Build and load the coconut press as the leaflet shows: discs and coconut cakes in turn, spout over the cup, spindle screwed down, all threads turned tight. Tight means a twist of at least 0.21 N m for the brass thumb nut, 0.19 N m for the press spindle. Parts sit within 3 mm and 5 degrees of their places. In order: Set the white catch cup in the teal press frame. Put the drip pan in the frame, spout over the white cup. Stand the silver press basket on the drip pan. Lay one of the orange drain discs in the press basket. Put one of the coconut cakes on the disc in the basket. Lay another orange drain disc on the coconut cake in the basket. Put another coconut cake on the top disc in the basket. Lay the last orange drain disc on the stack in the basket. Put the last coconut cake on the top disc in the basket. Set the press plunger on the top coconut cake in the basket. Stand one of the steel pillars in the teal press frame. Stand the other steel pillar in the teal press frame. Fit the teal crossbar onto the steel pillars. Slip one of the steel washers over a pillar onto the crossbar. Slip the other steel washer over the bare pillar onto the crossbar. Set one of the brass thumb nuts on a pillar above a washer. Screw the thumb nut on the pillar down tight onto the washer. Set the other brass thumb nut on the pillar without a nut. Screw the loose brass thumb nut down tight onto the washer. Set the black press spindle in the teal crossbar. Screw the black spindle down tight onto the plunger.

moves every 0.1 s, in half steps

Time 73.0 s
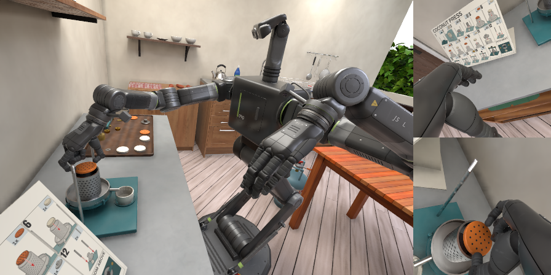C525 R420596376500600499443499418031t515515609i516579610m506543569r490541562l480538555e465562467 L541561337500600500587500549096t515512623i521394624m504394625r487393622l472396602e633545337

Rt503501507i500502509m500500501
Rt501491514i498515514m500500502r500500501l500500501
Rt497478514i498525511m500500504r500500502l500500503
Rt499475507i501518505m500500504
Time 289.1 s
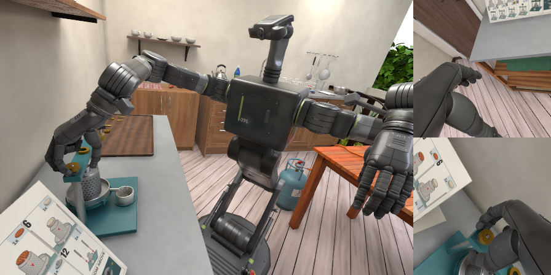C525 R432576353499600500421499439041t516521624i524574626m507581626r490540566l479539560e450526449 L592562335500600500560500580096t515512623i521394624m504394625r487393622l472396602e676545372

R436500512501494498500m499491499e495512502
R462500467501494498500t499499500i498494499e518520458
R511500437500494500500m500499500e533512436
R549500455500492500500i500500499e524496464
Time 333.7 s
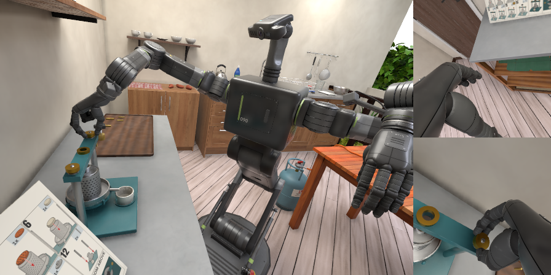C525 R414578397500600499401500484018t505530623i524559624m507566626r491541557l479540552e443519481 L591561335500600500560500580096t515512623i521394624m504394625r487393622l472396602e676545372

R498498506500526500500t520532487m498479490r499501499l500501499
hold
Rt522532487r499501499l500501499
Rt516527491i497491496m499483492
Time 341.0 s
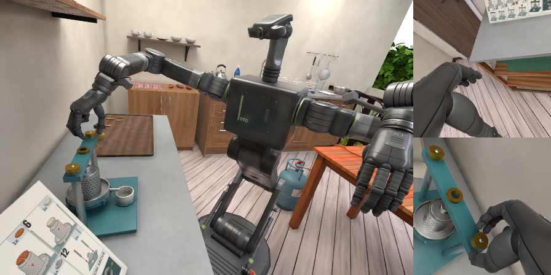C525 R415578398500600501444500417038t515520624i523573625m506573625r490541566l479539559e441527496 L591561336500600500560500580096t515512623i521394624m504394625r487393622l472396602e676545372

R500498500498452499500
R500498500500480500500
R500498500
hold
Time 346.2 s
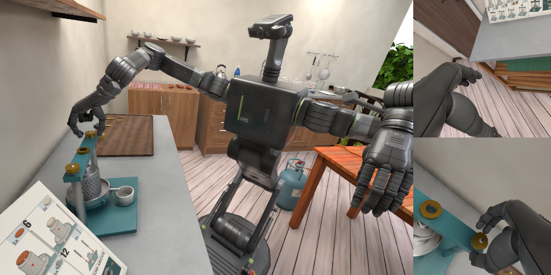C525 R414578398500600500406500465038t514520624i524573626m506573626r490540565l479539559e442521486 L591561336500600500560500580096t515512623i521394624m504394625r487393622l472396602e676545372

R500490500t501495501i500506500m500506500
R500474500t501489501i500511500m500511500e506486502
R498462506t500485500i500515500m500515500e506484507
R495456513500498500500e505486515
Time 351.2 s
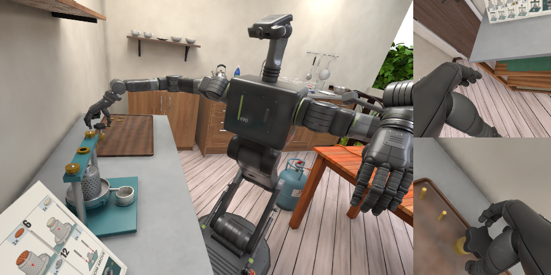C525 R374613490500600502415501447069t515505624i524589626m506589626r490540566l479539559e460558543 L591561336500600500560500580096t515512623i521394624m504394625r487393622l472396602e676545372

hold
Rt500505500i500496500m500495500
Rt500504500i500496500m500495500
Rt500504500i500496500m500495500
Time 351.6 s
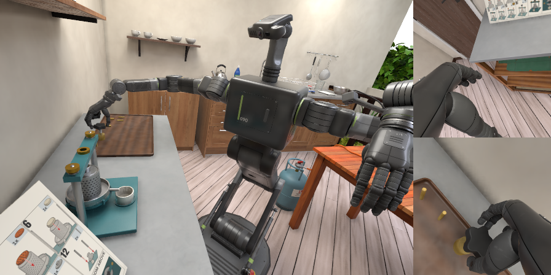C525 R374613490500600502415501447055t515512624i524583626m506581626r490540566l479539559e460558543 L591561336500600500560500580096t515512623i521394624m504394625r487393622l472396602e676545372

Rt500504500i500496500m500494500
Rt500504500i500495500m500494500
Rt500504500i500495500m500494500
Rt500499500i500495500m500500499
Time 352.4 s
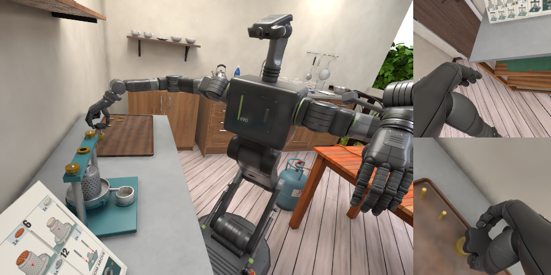C525 R374613490500600502415501447046t515515624i524576626m506576625r490540565l479539559e460558543 L591561336500600500560500580096t515512623i521394624m504394625r487393622l472396602e676545372

Rt502525495i499490498m500488497
Ri499488498m500486496r500500497l501501497
Rr500500497
Rl500500498
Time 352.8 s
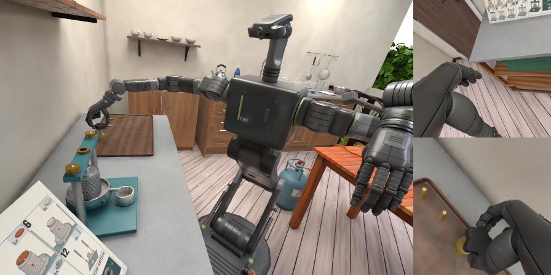C525 R374613490500600502415501447044t515516624i524575625m507575625r490540561l479540555e460558543 L591561336500600500560500580096t515512623i521394624m504394625r487393622l472396602e676545372

Rt501524495r500500497l500500498
R499496497
R499482497r500501497l500501498
R499466497
R501450498
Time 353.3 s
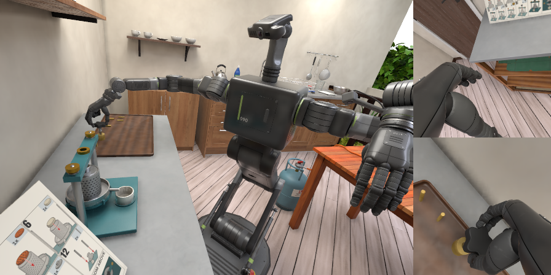C525 R374610490500600502415501447044t515516624i524575625m507575625r490541558l479541553e460557543 L591561336500600500560500580096t515512623i521394624m504394625r487393622l472396602e676545372

R502442496r499501499l500501498
R501446492
R501454483
R499460461t502524495r500501499
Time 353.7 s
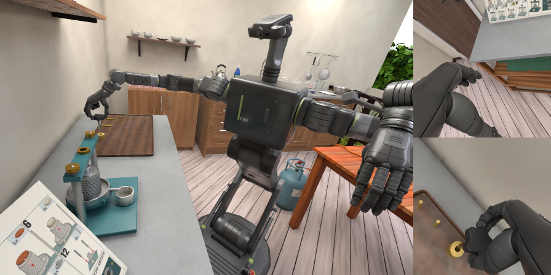C525 R374599489500600502415501447044t515516624i524575625m507575625r490542557l478542551e460556542 L591561336500600500560500580096t515512623i521394624m504394625r487393622l472396602e676545372

R500460437
R504454417
R509450406
R513450401
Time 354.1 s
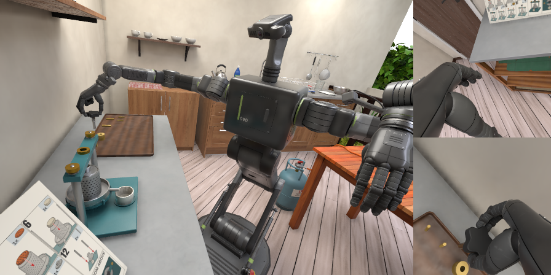C525 R375590473500600502415501447044t515516624i524575625m507575625r490543556l478542551e454550536 L591561336500600500560500580096t515512623i521394624m504394625r487393622l472396602e676545372

R517452398
R520452400
R522452401
R526452402
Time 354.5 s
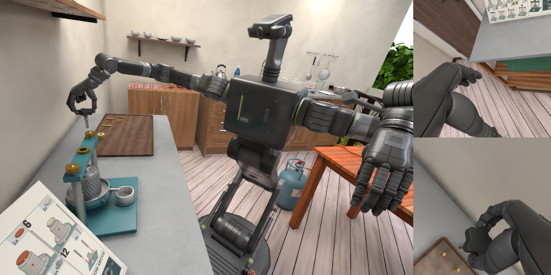C525 R379580453500600502415501447044t515516624i524575625m507575625r490543556l478542551e448542526 L591561336500600500560500580096t515512623i521394624m504394625r487393622l472396602e676545372

R528454401500498500500e478456443
R532454403500488500500e484450446
R534452404500480500500e486456444
R535454406500474500500e487466443
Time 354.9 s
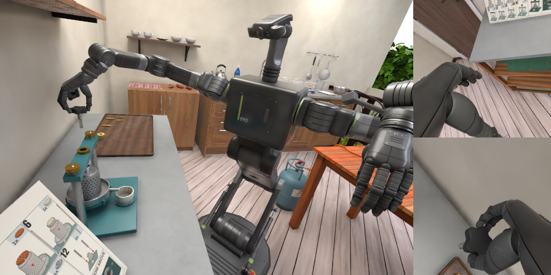C525 R385571432500600502420501441044t515516624i524575625m507575625r490543556l478542551e444532514 L591561336500600500560500580096t515512623i521394624m504394625r487393622l472396602e676545372

R539456406500472500500e490468442
R541456407497472501500e493466443
R545458408497470501500
R546458411498468499500
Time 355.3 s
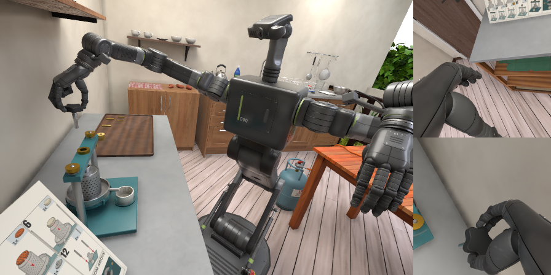C525 R394562412499600501434501425044t515516624i524575625m507575625r490543556l478542551e442526501 L591561336500600500560500580096t515512623i521394624m504394625r487393622l472396602e676545372

R550460412500468500500
R552462411500468500500
R556466413498470499500e506476435
R560468414498470499500e508476434
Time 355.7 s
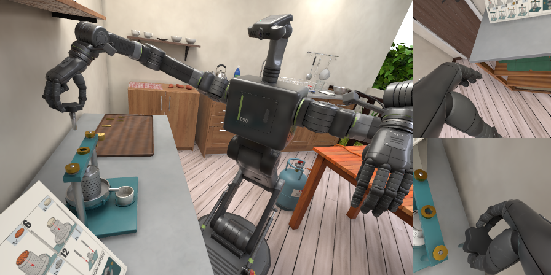C525 R405555394500600501453501412044t515516624i524575625m507575625r490543556l478542551e442521487 L591561336500600500560500580096t515512623i521394624m504394625r487393622l472396602e676545372

R561472417499470502500e510482435
R560484423500474500500e510492439
R558496433498478499500e508498449
R542514457498486499500e503504471
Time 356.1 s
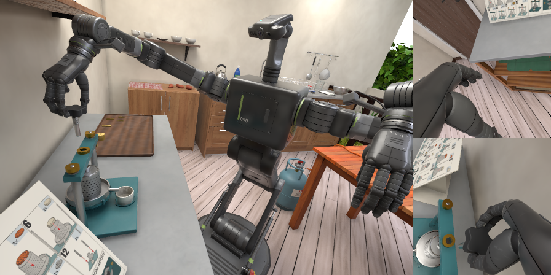C525 R416551379499600502469501405044t515516624i524575625m507575625r490543556l478542551e444518474 L591561336500600500560500580096t515512623i521394624m504394625r487393622l472396602e676545372

R522526479498490499500e498510488
R509526495
R502520501
hold
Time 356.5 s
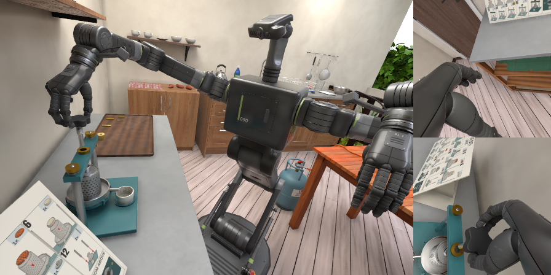C525 R421557374500600501475501403044t515516624i524575625m507575625r490543556l478542551e444520472 L591561336500600500560500580096t515512623i521394624m504394625r487393622l472396602e676545372

hold
hold
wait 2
R500498504
R500498506
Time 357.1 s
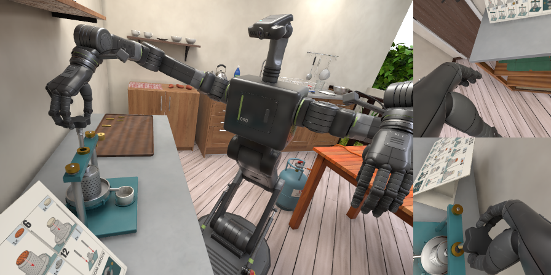C525 R421557374500600501475500403044t515516624i524575625m507575625r490543556l478542551e444521473 L591561336500600500560500580096t515512623i521394624m504394625r487393622l472396602e676545372

hold
hold
hold
R499502502502500501500
R501506503504500502500
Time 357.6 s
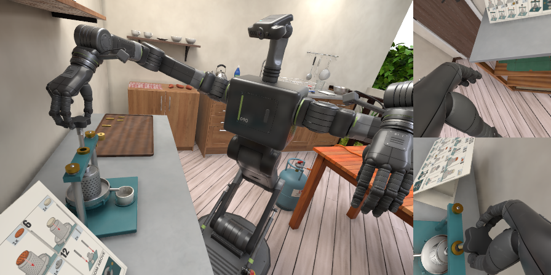C525 R421558375499600501475501403044t515516624i524575625m507575625r490543556l478542551e444521473 L591561336500600500560500580096t515512623i521394624m504394625r487393622l472396602e676545372

R502508501
R502506501502500501500
R501506503
R501508503
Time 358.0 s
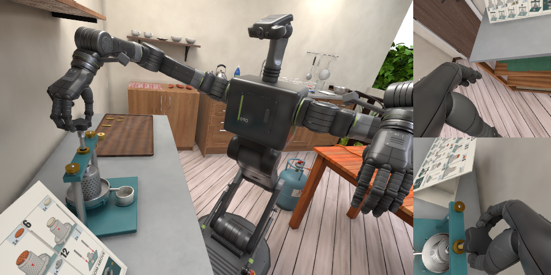C525 R421559375499600503475502403044t515516624i524575625m507575625r490543556l478542551e443521472 L591561335500600500560500580096t515512623i521394624m504394625r487393622l472396602e676545372

R499508502
R499506502
R499504502
R499502502
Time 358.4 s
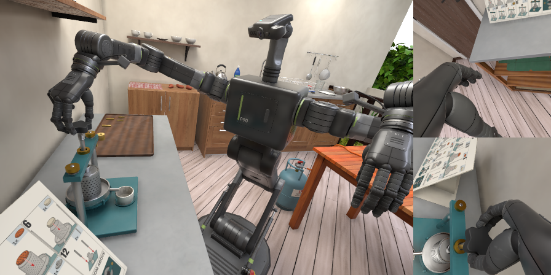C525 R421561375499600503475502403044t515516624i524575625m507575625r490543556l478542551e443522473 L591561336500600500560500580096t515512623i521394624m504394625r487393622l472396602e676545372

hold
hold
R501508503
R501518503
R499526502t503524495i498489498m499486495
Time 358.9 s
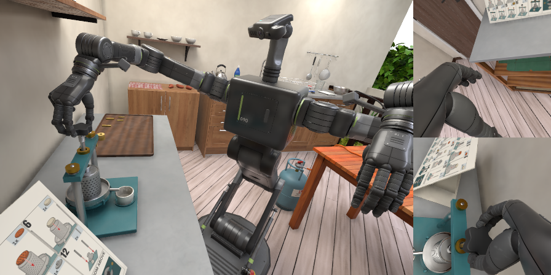C525 R421563375499600503475502403044t515516624i524575625m507575625r490543556l478542551e443523473 L591561336500600500560500580096t515512623i521394624m504394625r487393622l472396602e676545372

R499526502
R499524502
R499520502499506502500
R499512502499534502500e506478500
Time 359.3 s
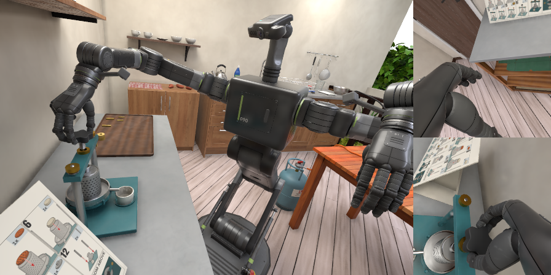C525 R421569375498600503474502404044t517516624i524575625m505574625r490543556l478542551e442525473 L591561336500600500560500580096t515512623i521394624m504394625r487393622l472396602e676545372

R501502503499566502500
R501500503499582502500t500524495
R499500502498588504500
R499500502498588504500
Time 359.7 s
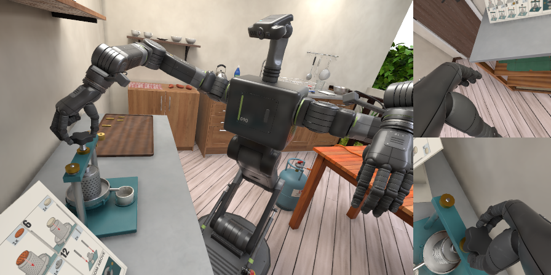C525 R421569375499600503428501431044t515516624i524575625m505574625r490543556l478542551e446517470 L591561336500600500560500580096t515512623i521394624m504394625r487393622l472396602e676545372

R499500502498586504500e530470443
R498500504498586504500
R498498504498588504500
R498500504499588502500e540494419
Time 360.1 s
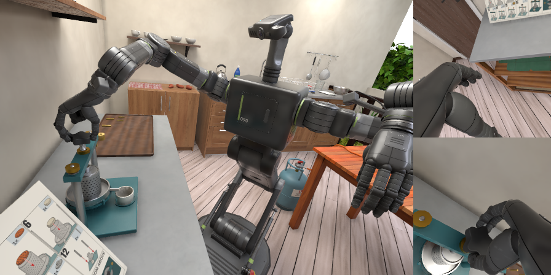C525 R421569375499600502401499486044t515516624i524575625m505575625r490543556l478542551e452513457 L591561335500600500560500580096t515512623i521394624m504394625r487393622l472396602e676545372

R501500503498582504500
R501498503500550504500
R501498503501520503500
hold
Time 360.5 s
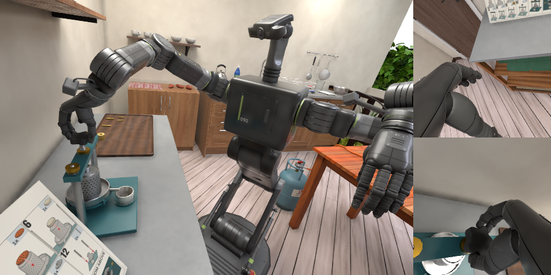C525 R421570375499600503403498525044t514516624i524575625m505575625r490543556l478542551e457513446 L591561335500600500560500580096t515512623i521394624m504394625r487393622l472396602e676545372

hold
Rt502518497i498491498m501489497
Rt500506499i499497499m500496499
Rt500499500i500501500m500501500
Rt500499500i500501500
Rt500498500i500501500m500501500
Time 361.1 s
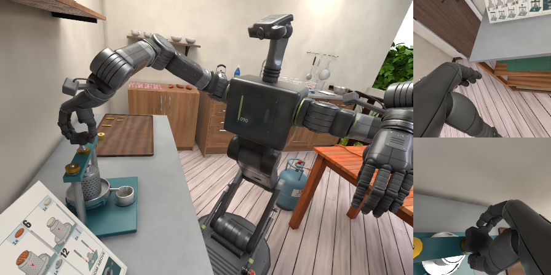C525 R421570375499600503403498525047t515515624i524577625m505577625r490543556l478542551e457513446 L591561335500600500560500580096t515512623i521394624m504394625r487393622l472396602e676545372

Rt500498500i500502500m500502500
Rt500495500i500506500m500505500r500499501l500499501
Rt500491500i499512500m501512500r500497503
Ri499509500m501509500r500498506l500499504
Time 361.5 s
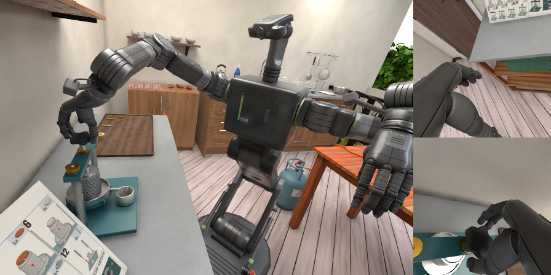C525 R421569375498600503403497525063t514508624i524587626m506586625r490540558l478541552e457513446 L591561335500600500560500580096t515512623i521394624m504394625r487393622l472396602e676545372

Ri500504500l500499504
Rt501499500l501499506
Rr500500502l500500503
R497500507r500500502l500500503
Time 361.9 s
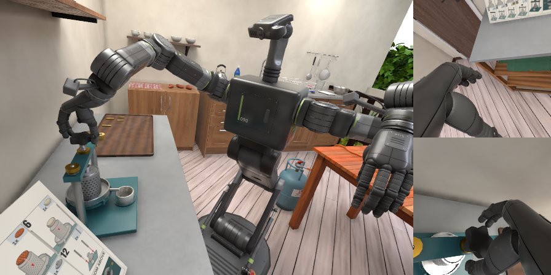C525 R421569375498600503403497525068t515505624i524588626m506588625r490540562l478540557e457513446 L591561335500600500560500580096t515512623i521394624m504394625r487393622l472396602e676545372

R492498529496498498500r500500502l500500502
R486494544494498498500r500500502l501499502
R479494519495498496500r500500502
R477498477
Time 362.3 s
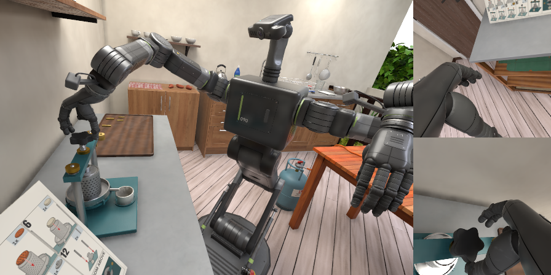C525 R418569379500600500403500523072t513502624i524588626m506588625r490540565l479539560e454512452 L591561336500600500560500580096t515512623i521394624m504394625r487393622l472396602e676545372

R473500450500500500500r500500501
R480500444t503506501
R523500455499500502500t503507501e527504457
R569500479t502507501e519482486
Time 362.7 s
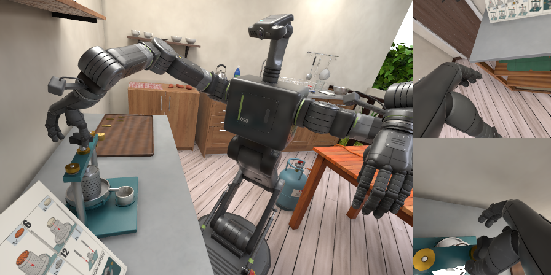C525 R420570369500600500403500523067t515506625i524588626m506588625r490540566l479539560e459516442 L591562335500600500560500580096t515512623i521394624m504394625r487393622l472396602e676545372

R570496536500498500500t501502500e493464538
R537498583500498500500t500499500
R479500582499498497500m498492500
R437498543i496489501m499494500
